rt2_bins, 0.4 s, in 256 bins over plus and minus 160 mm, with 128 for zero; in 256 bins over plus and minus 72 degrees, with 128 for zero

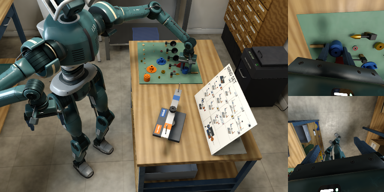R 258 -386 300, 0 -1 -100, -62 -78 1, 110. L 433 552 45, 1 0 -100, -92 -39 -1, 41. Base. Camera 927 -685 1182, -37 56 -74, 81 58 4

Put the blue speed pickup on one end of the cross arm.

0 128 128 128 128 128 128 0 133 93 175 128 128 128 182 128 128 128
